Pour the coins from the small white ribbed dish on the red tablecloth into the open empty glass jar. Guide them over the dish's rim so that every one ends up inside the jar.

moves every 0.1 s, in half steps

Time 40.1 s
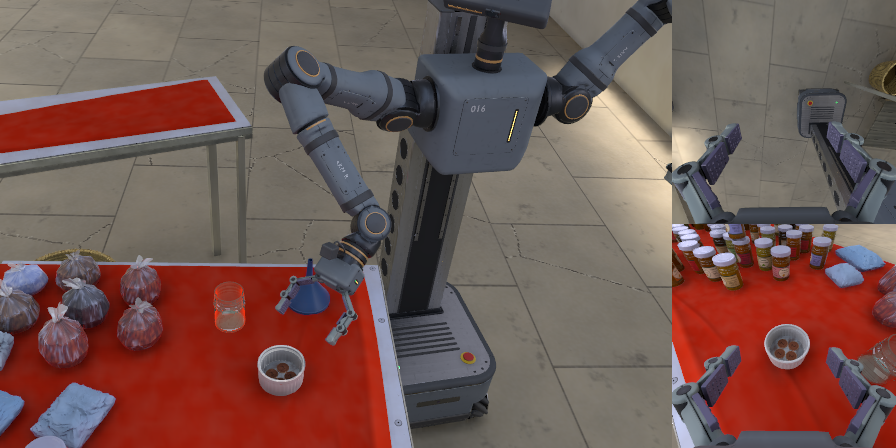C537 R499707446449553432420501561106e487625533 L697662523500600500403500477106e690593604

R496526495
hold
hold
hold
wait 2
R499498503
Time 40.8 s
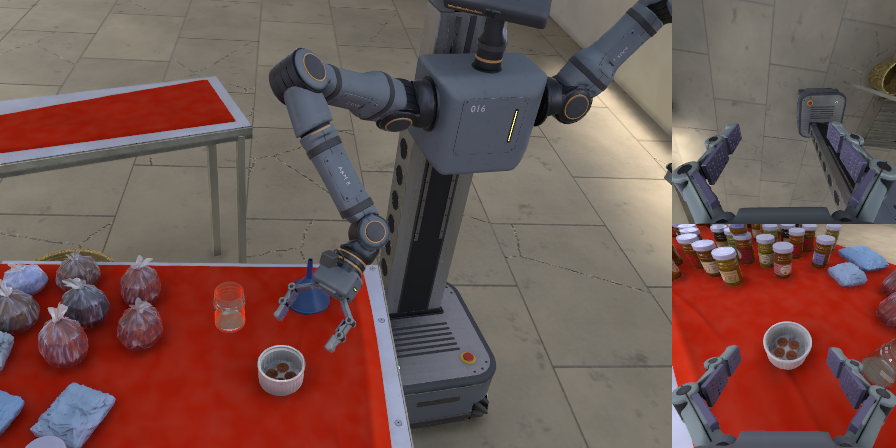C537 R499710445449553432420500560106e490624530 L697662523500600500403500477106e690593604

hold
R498496505
hold
hold
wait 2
R493512499
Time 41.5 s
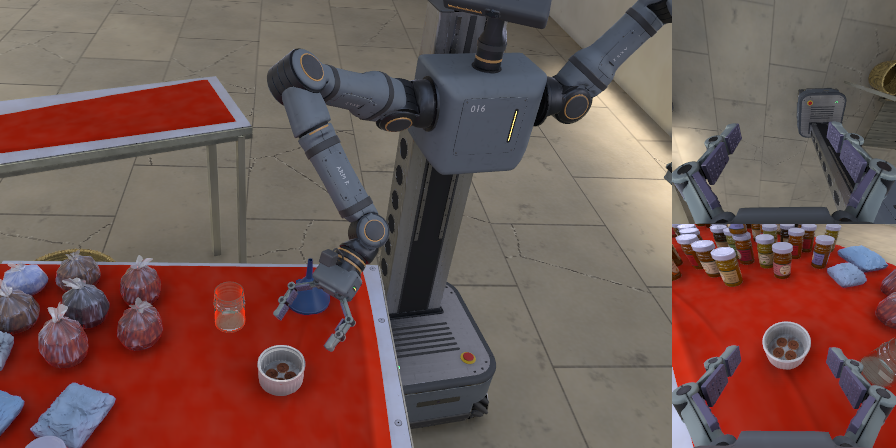C537 R499710446449553432420500560106e489625531 L697662523500600500403500477106e690593604

R486526493
R477542484
R470550474
R469550468
R470546465
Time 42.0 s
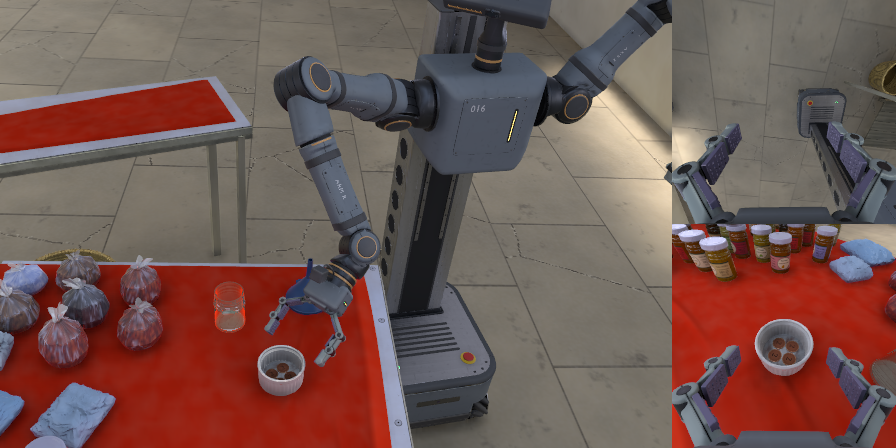C537 R495717442449553432420500560106e493626525 L697662523500600500403500477106e690593604

R474536468
R477530471
R483522479
R489514485
hold
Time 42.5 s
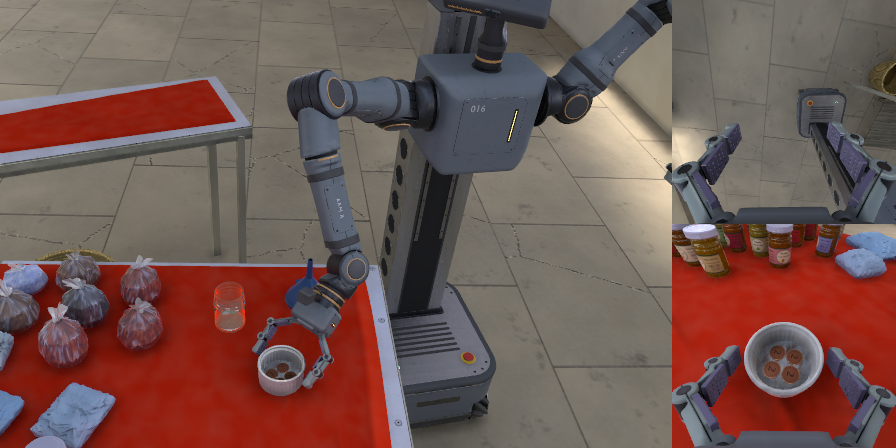C537 R490724436449553432420500560106e499628518 L697662523500600500403500477106e690593604

R497500499
hold
R499498503500500500460
R499498503500500500460
R501498502500500500460
hold
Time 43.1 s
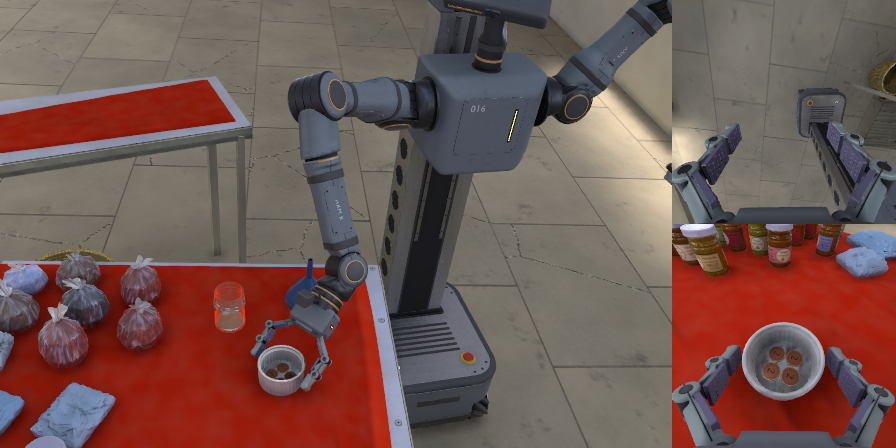C537 R490725435449553432420500560104e500628518 L697662523500600500403500477106e690593604

R501498502500500500460
R499498503500500500460
R499498503500500500490
R499498503500500500490
R499498503500500500490
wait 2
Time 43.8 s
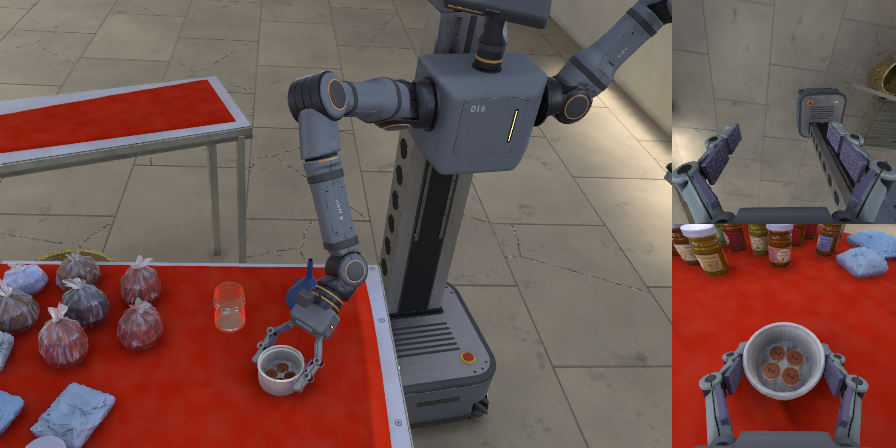C537 R490725435450553432420500560083e500628518 L697662523500600500403500477106e690593604

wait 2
R499482503
R497462504499504498500
R494434505495516489500
R487418510490530478500
R485418514485544469500
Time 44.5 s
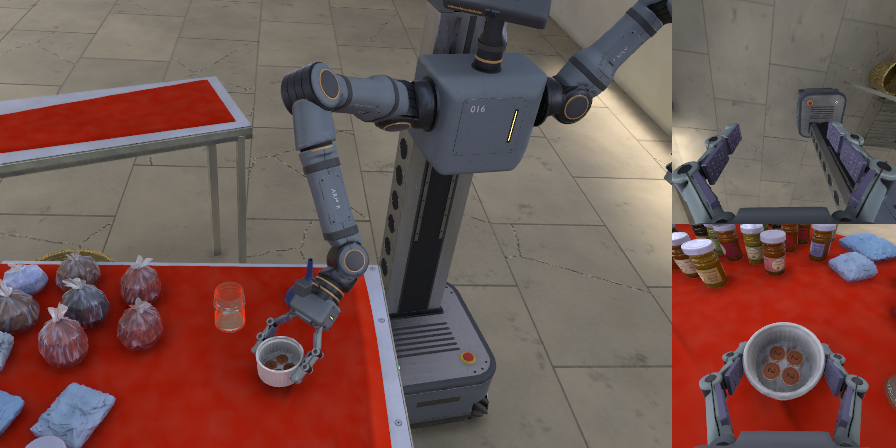C537 R489719436448554434422503563083e496625523 L697662523500600500403500477106e690593604

R481428516483554464500
R476440516480558463500
R473446517478562464500
R470452521475564466500
R467456524474566468500
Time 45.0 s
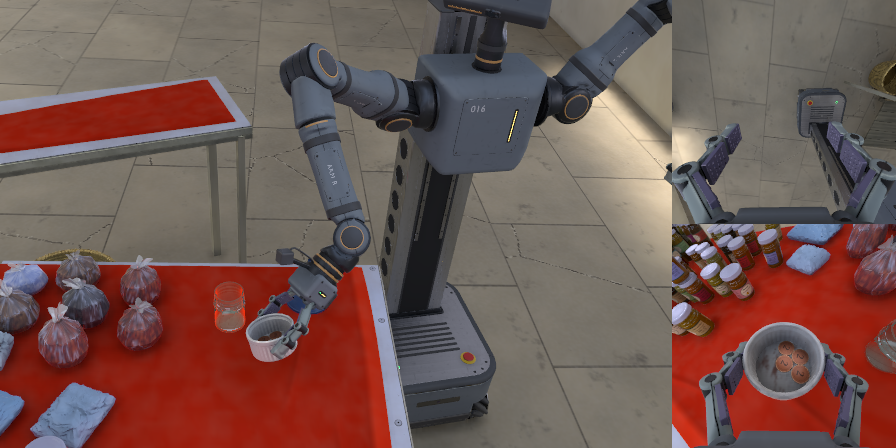C537 R485706438440561447455529584083e495619527 L697662523500600500403500477106e690593604

R464460526473566471500
R462464527474566473500
R460468528473566475500
R459472531472566478500
R457474531472566482500
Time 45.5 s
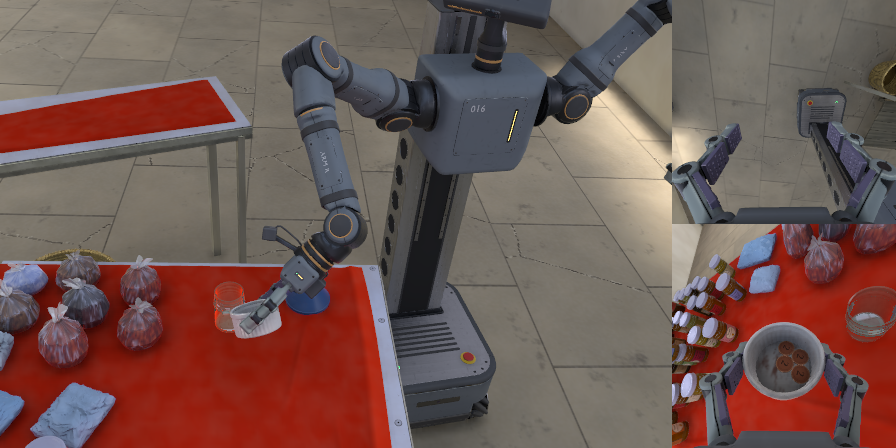C537 R476699444432566467509551585083e496617529 L697662523500600500403500477106e690593604

R456478532471568485500
R456482532470568488500
R456486532469568490500
R454488533468568493500
R455490535469568495500
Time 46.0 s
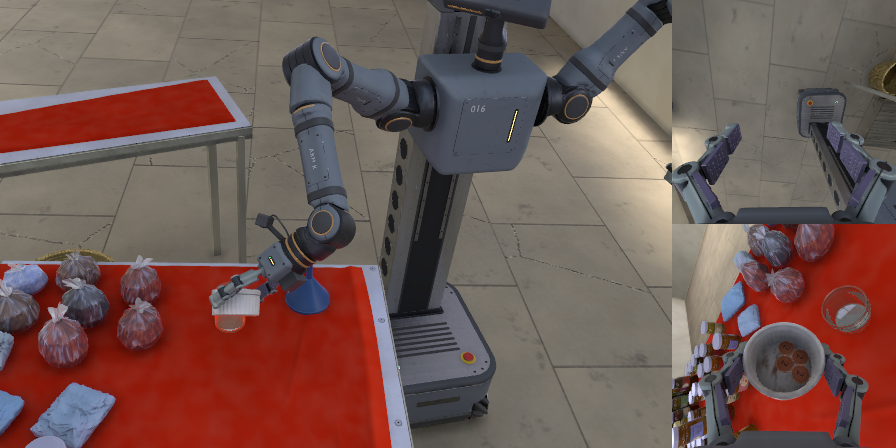C537 R467696450428568487550565558083e496617528 L697662523500600500403500477106e690593604

R455492535468568498500
R455494535469568499500
R456494532468566502500
R457496531469564506500
R464496526474554506500
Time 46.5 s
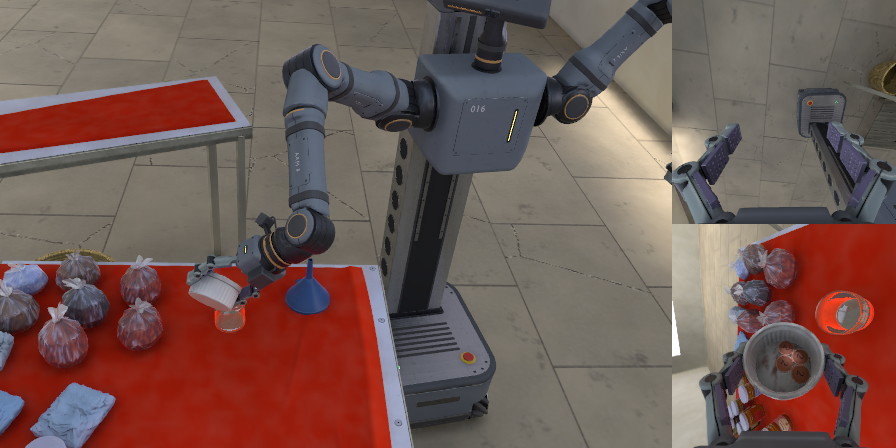C537 R457695456427568507568572513083e497620526 L697662523500600500403500477106e690593604

R473496522479544508500
R481496516485530505500
R488496512489520505500
hold
hold
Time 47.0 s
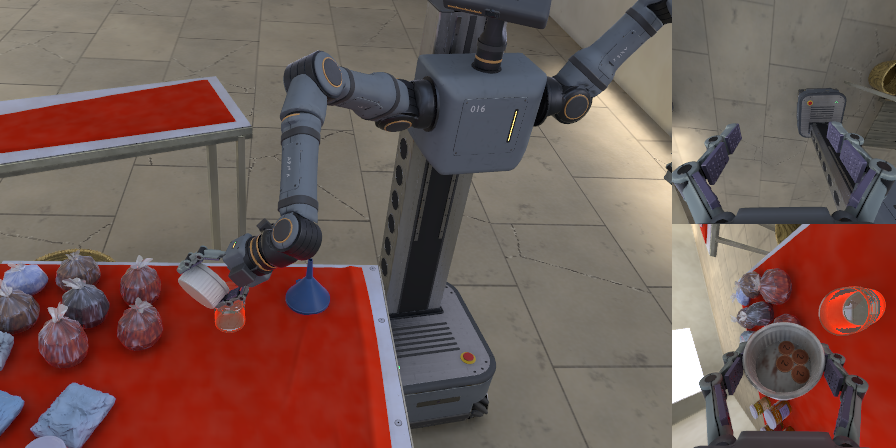C537 R453695459427566516566575490083e497622524 L697662523500600500403500477106e690593604

R500496504500502500500
hold
hold
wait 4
R504494503
hold
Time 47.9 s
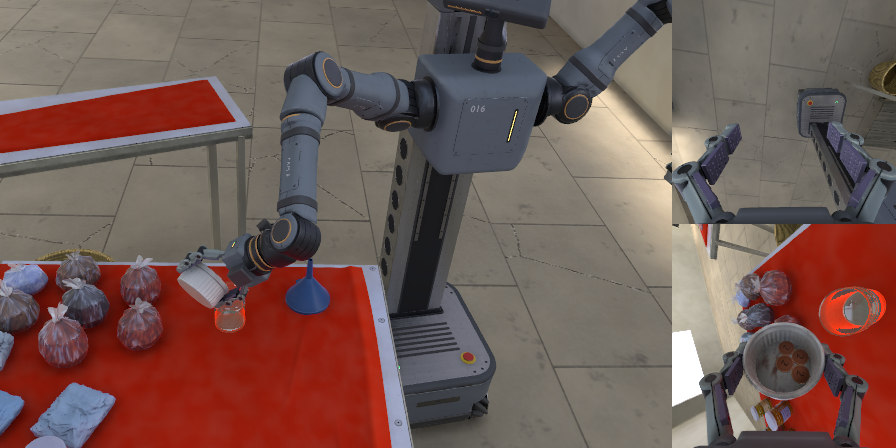C537 R453695459427566517566575489083e497622523 L697662523500600500403500477106e690593604

hold
R504498505495500503500
R506502508489500505500
R510508513481502507500
R513510518474502510500
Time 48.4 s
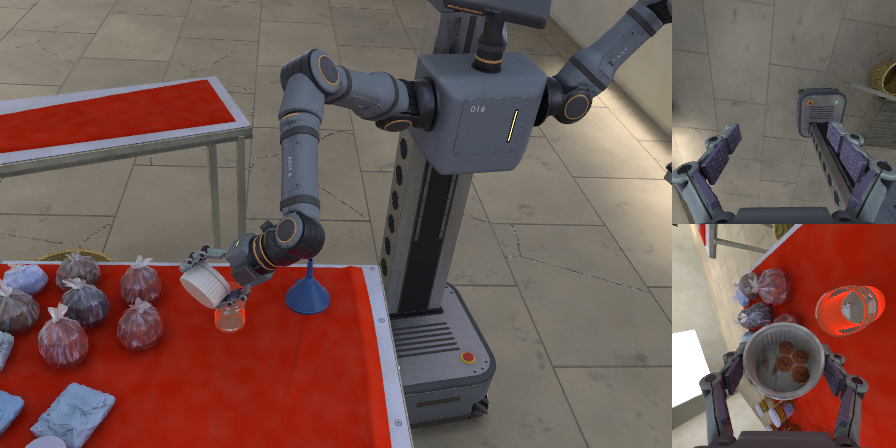C537 R454696460425565513563576484083e496622525 L697662523500600500403500477106e690593604

R516512519468504513500
R516510519465502515500
R514508515464502517500
R513504514466500521500
R510500513466500523500
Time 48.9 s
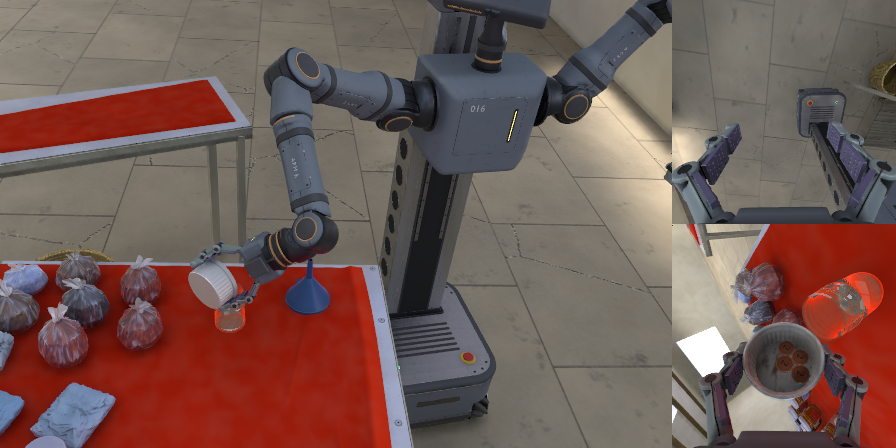C537 R456699463419559500555576467083e487625533 L697662523500600500403500477106e690593604

R511496515469500524500
R510494515469500524500
R510492515467500524500
R510492515467500524500
R511492515466500523500
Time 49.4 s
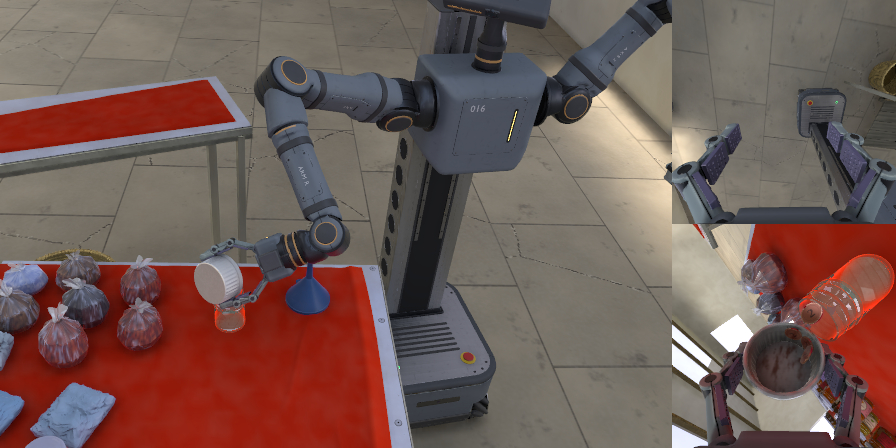C537 R458698465410543489543575450083e482631536 L697662523500600500403500477106e690593604

R510494515468500522500
R509496514470500521500
R506496513477500517500
R504496509485500514500
R503496507
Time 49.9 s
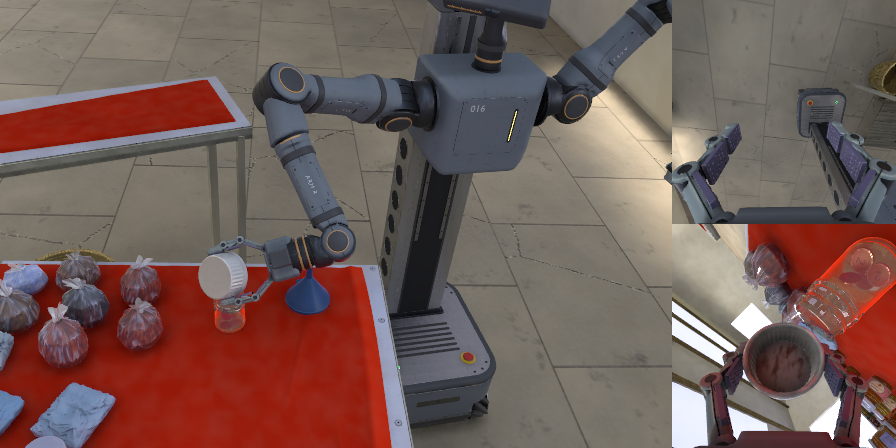C537 R460698467405527482532569435083e481634536 L697662523500600500403500477106e690593604

hold
hold
hold
R503492501506496499500
R507488497516492501500
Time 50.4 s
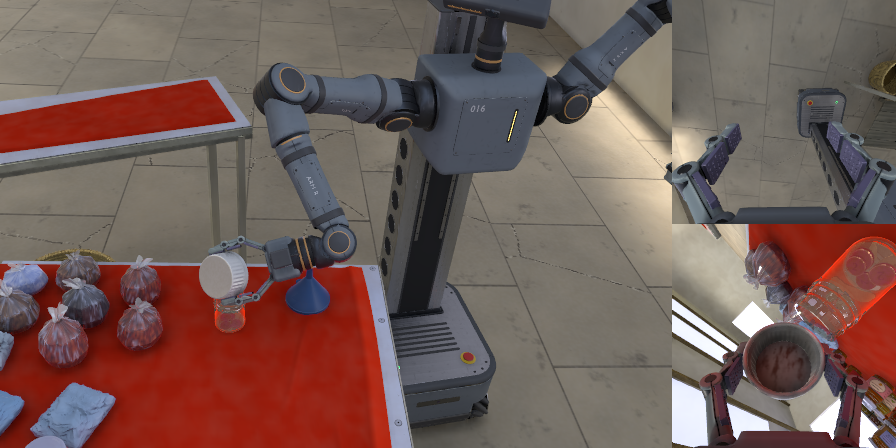C537 R460698467405526481532570436083e482634535 L697662523500600500403500477106e690593604

R515482489532482502500
R520480482545474505500
R527480474556466506500
R531484467563462507500
R535490466567458510500
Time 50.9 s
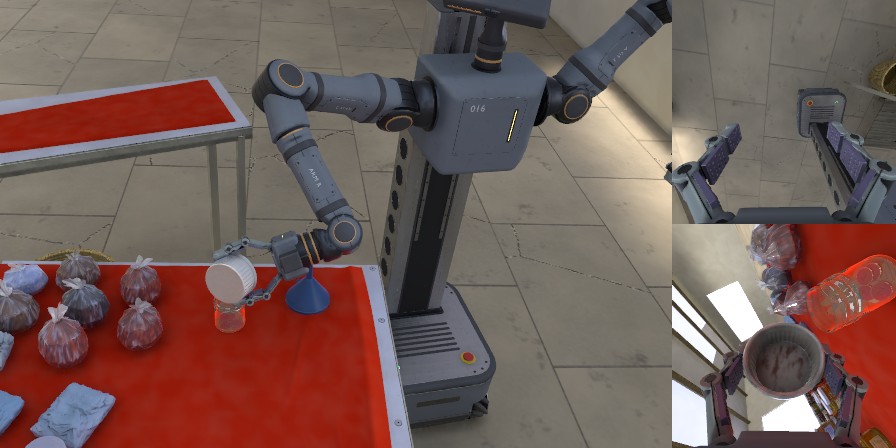C537 R464695463408531474538586466083e481633537 L697662523500600500403500477106e690593604

R536494463565458511500
R536498465564456514500
R536502463564454514500
R536506465563454516500
R536508465562452519500
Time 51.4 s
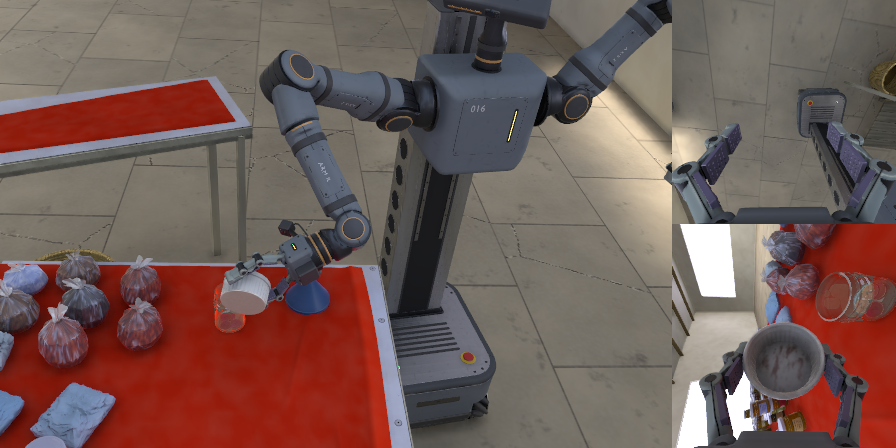C537 R471695455415538462532593521083e485627535 L697662523500600500403500477106e690593604

R536510465560452520500
R535512466560450523500
R533516467558450523500
R533518467556448524500
R532520469555448527500
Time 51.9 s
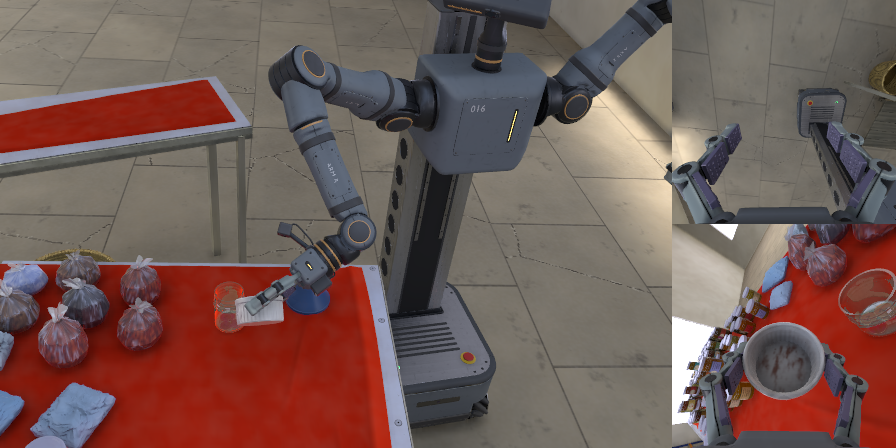C537 R478699448424543451503577564083e490623531 L697662523500600500403500477106e690593604

R532522469553448528500
R530526470552446531500
R531528472550446531500
R527532474549444532500
R526534476547444533500
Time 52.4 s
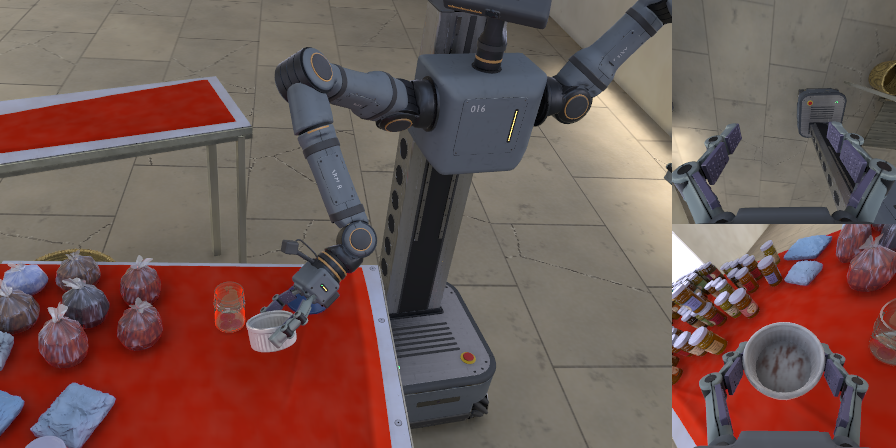C537 R485705441436549441457541580083e493622528 L697662523500600500403500477106e690593604

R525536477545444534500
R524542480543444535500
R522554481539446535500
R519568484533450533500
R515570489523464525500
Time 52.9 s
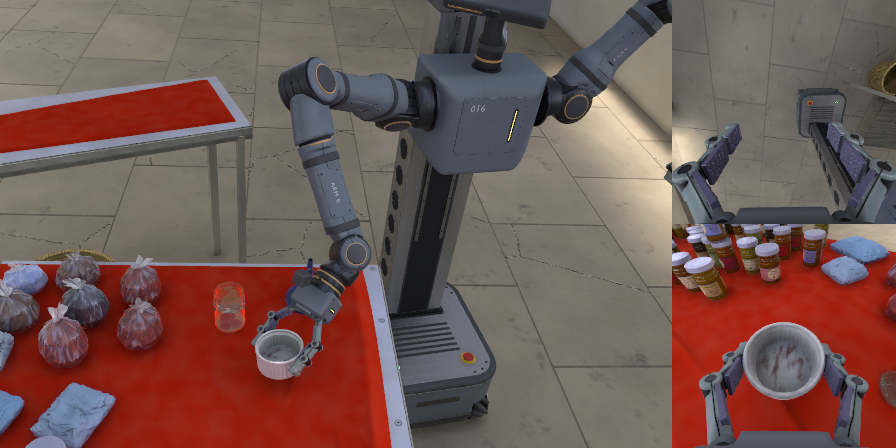C537 R489716436447552433423505564083e495625524 L697662523500600500403500477106e690593604

R511562495
R506544499
R504526503
hold
R499502503
